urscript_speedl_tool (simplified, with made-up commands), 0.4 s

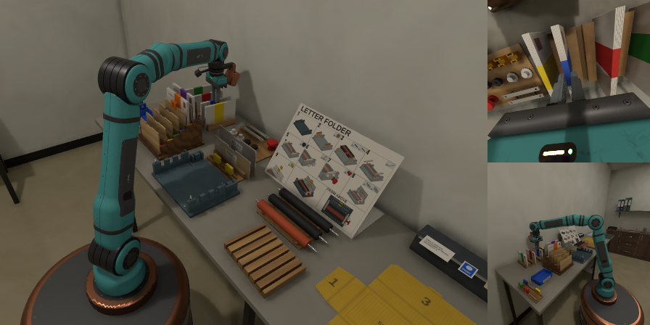R -87 677 1398, 0 100 0, -57 0 82, 10. Camera 802, 4 59 80, 100 -6 0

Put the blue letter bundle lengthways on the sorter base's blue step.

speedl(in_tool([0.000, 0.000, -0.040, 0.00, 0.00, 0.00]), a=5)
rq_move(255)
